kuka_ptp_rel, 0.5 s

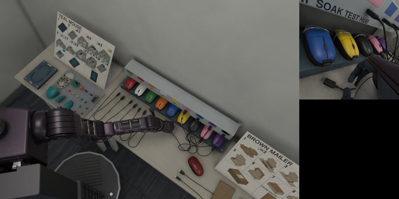R joints 12 7 89 81 -10 -50 13, 171 -591 24, 17 -3 -98, -17 -99 0, 5, tips 14 27 90, 15 52 92, 5 36 63, -8 34 55, -18 33 50. Torso joints 799. Base. Camera -248 -398 1293, 43 -9 -90, -16 -99 2

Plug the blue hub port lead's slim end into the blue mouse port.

PTP_REL {A1 0.25, A2 1.52, A3 -0.49, A4 -7.32, A5 -0.80, A6 5.55, A7 0.89}
GRIP(4.7)
